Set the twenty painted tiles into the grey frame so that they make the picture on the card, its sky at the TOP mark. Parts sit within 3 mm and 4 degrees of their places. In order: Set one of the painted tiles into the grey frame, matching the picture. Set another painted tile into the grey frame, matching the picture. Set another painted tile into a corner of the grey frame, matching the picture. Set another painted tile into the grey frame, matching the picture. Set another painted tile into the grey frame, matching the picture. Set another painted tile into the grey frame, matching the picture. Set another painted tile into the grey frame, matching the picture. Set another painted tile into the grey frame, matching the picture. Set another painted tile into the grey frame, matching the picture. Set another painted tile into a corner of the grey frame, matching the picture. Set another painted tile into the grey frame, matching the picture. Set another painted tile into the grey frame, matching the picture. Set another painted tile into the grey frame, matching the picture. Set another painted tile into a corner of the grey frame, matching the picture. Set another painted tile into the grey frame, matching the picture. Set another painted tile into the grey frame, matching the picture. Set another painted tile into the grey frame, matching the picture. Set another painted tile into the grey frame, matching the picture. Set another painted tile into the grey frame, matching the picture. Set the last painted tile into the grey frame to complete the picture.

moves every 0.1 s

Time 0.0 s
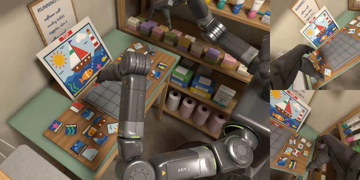C553 R533646468500600500423500563096t515488623i521606624m504606625r487607622l472604602e603656461 L485650373500600500578500437096t515512623i521394624m504394625r487393622l472396602e502642289

R502499500 L502499500
hold
Li501500500r500511501l500502501
Li502500500m501500500r500542494l502524507
Lm502500500r502564467l506554496
Li502500500r503553448l507562468
L501498500r502525452l504540454
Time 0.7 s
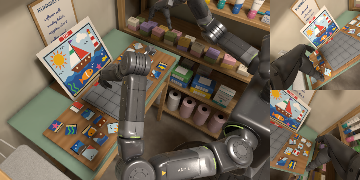C553 R534646468500600500423500563096t515488623i521606624m504606625r487607622l472604602e603656461 L485650373500600500578500437096t515512623i523395624m506394625r489456593l477448599e502642289

Ll502514464
hold
Lr500500498l501500497
Lr500500499l501500498
Ri501500500r500489501l500498501 Ll501500498
Ri502500500m501500500r500458494l502476507
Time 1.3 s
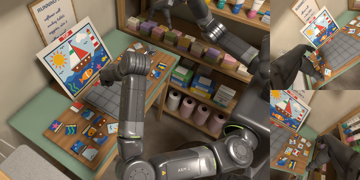C553 R534646468500600500423500563096t515488623i521606624m504606625r487605622l472604602e603656461 L485650373500600500578500437096t515512623i524395624m506394625r490460567l479462562e502642290

Rm502500500r502436467l506446496 Ll500500498
Rm502500500r503447447l507438468
Ri501500500r502475452l504460454
Ll500499499
Rl501500485
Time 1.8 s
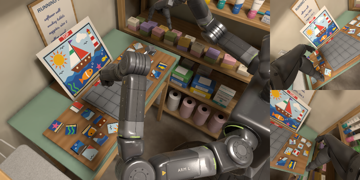C553 R534646468500600500423500563096t515488623i524605624m506606625r490540569l478539566e603656461 L485650373500600500578500437096t515512623i524395624m506394625r490460566l479462560e502642290

Rr500500498l501500497
Rl501500498 B501503500
B505511500
Rr500500499l500500498 B511522500
Rl500500498 B517534500
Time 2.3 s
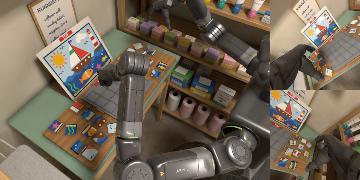C553 R531646467500600500423500563096t515488623i524605624m506606625r490540567l479539562e599656459 L482649372500600500578500437096t515512623i524395624m506394625r490460566l478461560e498642288

B521544500
B524551500
B527556500
B529559500
B529561500
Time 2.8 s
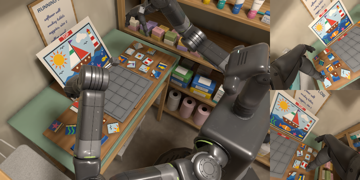C553 R502646453500600500423500563096t515488623i524605624m506606625r490540566l478539560e571656447 L453650358500600500578500437096t515512623i524395624m506394625r490460566l478461560e471642275

B528558500
B526554500
B523548500
B519541500
B514530500
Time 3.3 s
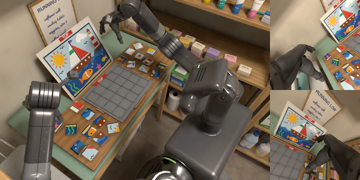C553 R474646440501600500423500563096t515488623i524605624m506606625r490540566l478539560e544656434 L425650345501600500578500437096t515512623i524395624m506394625r490460566l478461560e444642262

B509519500
hold
hold
hold
hold
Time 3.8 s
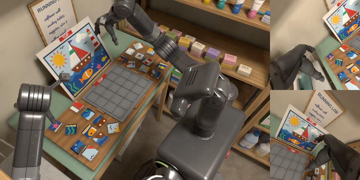C553 R471646439500600500423500563096t515488623i524605624m506606625r490540566l478539560e540657432 L422649344500600500577500437096t515512623i524395624m506394625r490460566l478461560e439641260

hold
hold
hold
hold
hold
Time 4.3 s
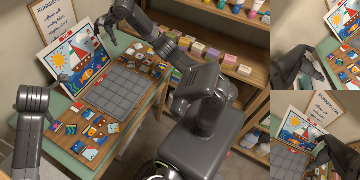C553 R470646438500600500423500563096t515488623i524605624m506606625r490540566l478539560e539656432 L421650343501600500578500437096t515512623i524395624m506394625r490460566l478461560e439642260

R502500500 L502499500
Re501500500 L501500500e500499499
Re503498499 Le501496498
R501500501e505496499 Le502493497
Re506496499 Le503491495
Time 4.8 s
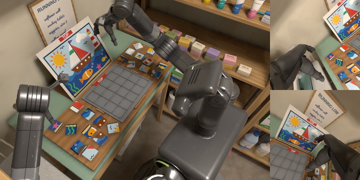C553 R470646438500600500423500563096t515488623i524605624m506606625r490540566l478539560e540656431 L421650343500600500577500437096t515512623i524395624m506394625r490460566l478461560e439640259

Re506496499 L501501500e503490494
Re507495498 Le503488494
Re508493498 Le504487494
Re509493498 Le504486493
R502500499e509493498 Le504486493
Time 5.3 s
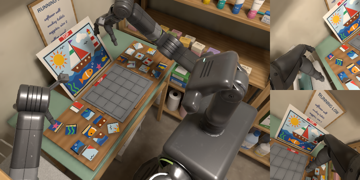C553 R470646438500600500423500563096t515488623i524605624m506606625r490540566l478539560e544653431 L421650343500600500577500437096t515512623i524395624m506394625r490460566l478461560e441634256

Re508492498 L502499500e504485494
Re508492498 Le503485494
R502499501e508492498 Le503485495
Re507492498 L501498500e503487495
Re506493498 Le502488496
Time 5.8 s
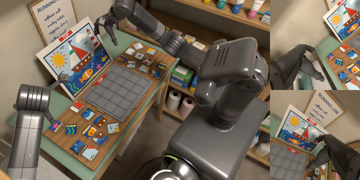C553 R470646438500600500423500563096t515488623i524605624m506606625r490540566l478539560e548649430 L421650343500600500577500437096t515512623i524395624m506394625r490460566l478461560e443627253

Re505494498 Le502491497
R501498500 L502498500
hold
Le500497500
hold
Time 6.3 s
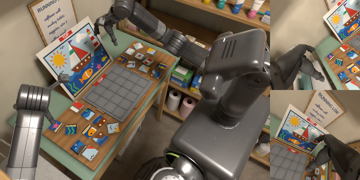C553 R470646438500600500423500563096t515488623i524605624m506606625r490540566l478539560e550647429 L421650343500600500578500437096t515512623i524395624m506394625r490460566l478461560e443625252

hold
hold
hold
R506501500t500502500i500496501m500498500 L502501499t500498500i500504501m500502500
R512505501500499500500t500507501i500490501m500493500 L503505498500499500500t500493501i500510501m500507500
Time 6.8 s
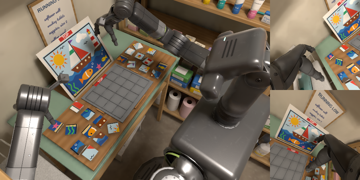C553 R471647438500600500422500563096t515489623i524603625m506605625r490540566l478539560e550647429 L421651343500600500578500437096t515511623i524397625m506395625r490460566l478461560e443624251

R526514502500498500500t500511501i500486501m500488500 L506514494t500489501i500514501m500512500
R538522504500497500500t500515501i500488500m500488500 L508522492500498500500t500485501i500512500m500512500
R548530505500496500500t500512500i500489500m500488500 L509529489500497501500t500487500i500511500m500512500
R551533505500495500500t500511500i500496500m500489500 L510532489500497501500t500489500i500504500m500511500
R551537505499495500500t500505500i500495500m500495500 L510535488500497500500t500494500i500505500m500505500
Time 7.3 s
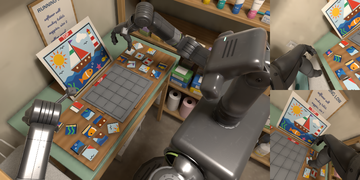C553 R488658440500600501419500559066t515506624i524586626m506589625r490540566l478539560e568659434 L424662339500600500580500440066t515494624i524414626m506411625r490460566l478461560e445628246

R551539505499496500500t500504500m500495500 L510537488500497500500m500504500
R551543505500496500500t500505500m500499500l501500499 L509540488500497500500t500495500m500501500r500500499l501500499
R551545505500495500500t500501500m500498500 L509541488500497500500t500499500m500502500l501500500
R551550505500495499500 L509543488e506509489
R551553505500496499500 L509543489500498500500t500502500
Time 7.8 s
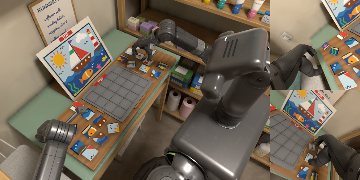C553 R515682443500600500415500552059t515510624i524584625m506585625r490540566l479539559e601671431 L429684333500600500583500444059t515489624i524416625m506415625r490460566l479461560e448634240

R549555504500496500500 L507537492500498500500
R545555504499496500500 L505529494
R535547503499497500500 L502517497
R524537502500498500500 L501508498
R513522501
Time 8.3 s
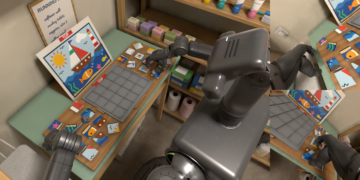C553 R532705444499600500412499547059t515510624i524584625m506584625r490540566l479539559e630669422 L431695331500600500584500445059t515490624i524416625m506416625r490460566l479461560e449638238

R506512501 L499501500
hold
hold
R500500499 L500499500
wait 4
R500498500
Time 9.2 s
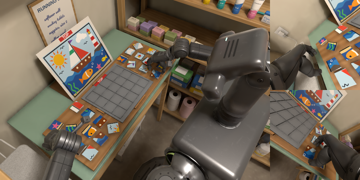C553 R533707444499600500412499547059t515510624i524584625m506584625r490540566l479539559e632669421 L430695331500600500584500445059t515490624i524416625m506416625r490460566l479461560e449638238

hold
hold
L500499500
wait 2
R500501500
R500503500
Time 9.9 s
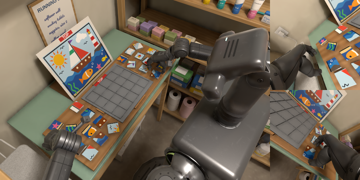C553 R533707444499600500412499547059t515510624i524584625m506584625r490540566l479539559e632669421 L430695331500600500584500445059t515490624i524416625m506416625r490460566l479461560e449638238

R500505499500499500500 L500499499
R499506500
R500506500
R500505500
R500505500
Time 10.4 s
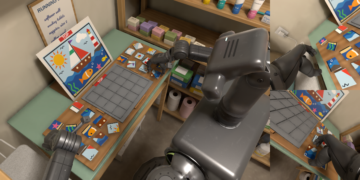C553 R533710444499600500412499547059t515510624i524584625m506584625r490540566l479539559e632670420 L430695330500600500584500445059t515490624i524416625m506416625r490460566l479461560e449638238

R500505500
R500506500
R500506500
R500506500
R500505500
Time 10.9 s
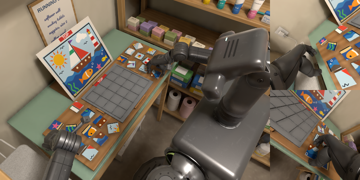C553 R533713444499600500412499547059t515510624i524584625m506584625r490540566l479539559e632671420 L430695330500600500584500445059t515490624i524416625m506416625r490460566l479461560e449638238

R500505500
R500506500
R500506500
R500506500
R500499500
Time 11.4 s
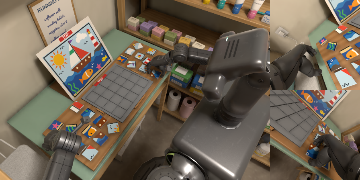C553 R533714444499600501412499547059t515509624i524584625m506584625r490540566l479539559e632672419 L430695330500600500584500445059t515490624i524416625m506416625r490460566l479461560e449638238

hold
Rm501500500
R500500500
hold
hold
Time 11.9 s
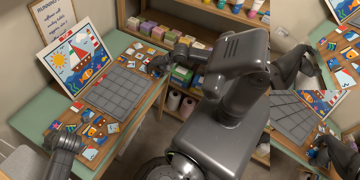C553 R533714444499600500412499547059t515509624i524584625m507584625r490540566l479539559e632672419 L430695330500600500584500445059t515490624i524416625m506416625r490460566l479461560e449638238

R500499500499498499500t500505500i500495500m500495500 L502500501500503500500
R499499500499497499500 L505500503500508500500
Rt500505500i500495500 L512502507500518500500
R500499500500499500500t500504500i500495500m500495500 L518504510500527500500
Rt500504500i500495500m500495500 L523505512500534500500
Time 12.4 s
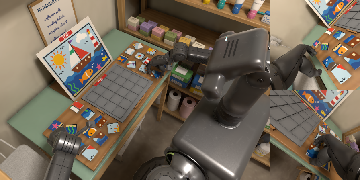C553 R533714444500600500410500544050t515514624i524579626m507578625r490540566l479539559e632671420 L436696333500600500566500425059t515490624i524416625m506416625r490460566l479461560e450638236

R500498500t500499500i500500499 L524505513500537500500
R500493500t500504500i500499500m499500500 L525506514501538500500
R499486500t501509499i500497499m500499499r500501498l500500498 L525507515501539500500
R495481498t501514499i500495500m500497499r500500497 L525508514500538500500
R488479494500501500500t501512499m500495499l501500497 L524509514500538500500e492501517
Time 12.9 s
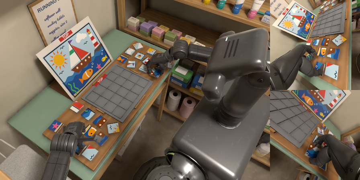C553 R533710444500600500410500544048t515515624i524578625m506578625r490540564l479539558e631670421 L447699339500600500514500401059t515490624i524416625m506416625r490460566l479461560e449638238

R472481486500502500500t500512499i499493500m500493499r500500497 L525511514500539500500e490501522
R457483479500504500500i499492499r500500497l501501497 L524512514501539500500e490505526
R446489473500504499500 L523512514500537499500
R442493471500505500500t501512498r500500497l500500498 L522511512500534499500
R443499471500505500500m500495499l500500498 L518509509500527500500
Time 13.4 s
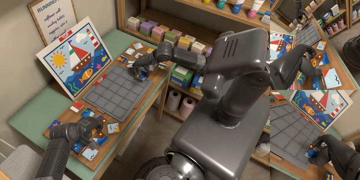C553 R509704433501600499414501550047t515515625i524577625m507577625r490540560l479540554e608681423 L459705347500600500449500414059t515490624i524416625m506416625r490460566l479461560e444641251

R448502473500504500500 L513506506501519500500
R461503479501503500500i499494499r500501498l500501498 L507503503501510500500
R473503485 L503500501500504500500
R487501492500502501500 L502499500
R495500496r500501498l500501499
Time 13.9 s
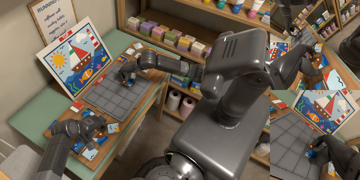C553 R494705425501600500416501554047t515515624i523577625m507577625r490541558l479541552e587687419 L461707348500600500439500421059t515490624i524416625m506416625r490460566l479461560e443643255

hold
hold
Rr499502499
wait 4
R502499500
L502498500
hold
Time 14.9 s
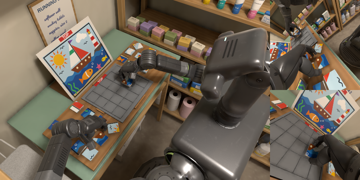C553 R494705425500600500416501554047t515515624i523577625m507577625r490543556l478541551e587687419 L462707348500600500439500421059t515490624i524416625m506416625r490460566l479461560e443644255

R501498500
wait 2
L501501499
L501503499500501500500
L501505499
L501505499
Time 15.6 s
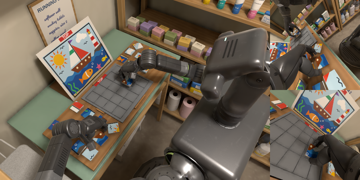C553 R494705425500600500416501554047t515515624i523577625m507577625r490543556l478541551e587687419 L462708348500600500438500422059t515490624i524416625m506416625r490460566l479461560e443644256

L501505499500501500500
L501505499
L501506500
L501506500
L500505500
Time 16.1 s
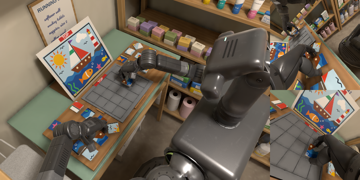C553 R494705425500600500416501554047t515515624i523577625m507577625r490543556l478541551e587687419 L462711348501600500437500422059t515490624i524416625m506416625r490460566l479461560e444646256

L500505499
L501505499
L502505499
L501505500
L501505500
